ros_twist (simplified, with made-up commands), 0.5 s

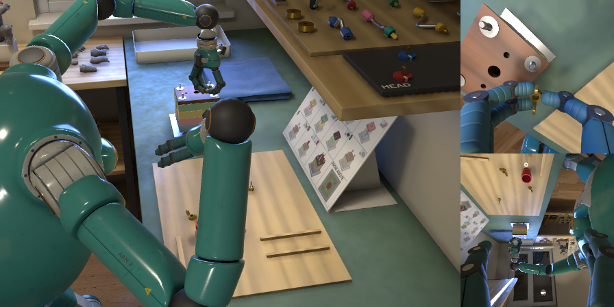R 302 -243 332, 8 76 -64, -100 10 -1, 126, tips 0 -75 146, 12 74 147, -12 74 147. L 563 355 144, -1 -1 -100, 42 -91 0, 6, tips 0 13 129, 12 -10 130, -12 -11 131. Base. Camera -23 -1096 877, 35 78 -52, 91 -42 0

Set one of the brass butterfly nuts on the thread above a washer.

right_twist: {linear: {x: 0.000, y: 0.000, z: 0.000}, angular: {x: 0.00, y: 0.00, z: 0.00}}
right_gripper: {position: 0.126}
right_thumb: {thumb_x: 0.000, thumb_y: 0.000, thumb_z: 0.000}
right_index: {index_x: 0.000, index_y: 0.000, index_z: 0.000}
right_middle: {middle_x: 0.000, middle_y: 0.000, middle_z: 0.000}
left_twist: {linear: {x: 0.033, y: 0.028, z: 0.016}, angular: {x: 0.00, y: 0.00, z: 0.17}}
left_gripper: {position: 0.000}
left_thumb: {thumb_x: 0.000, thumb_y: 0.000, thumb_z: 0.000}
left_index: {index_x: 0.000, index_y: 0.000, index_z: 0.000}
left_middle: {middle_x: 0.000, middle_y: 0.000, middle_z: 0.000}
cmd_vel: {linear: {x: 0.000, y: 0.000}, angular: {z: 0.000}}
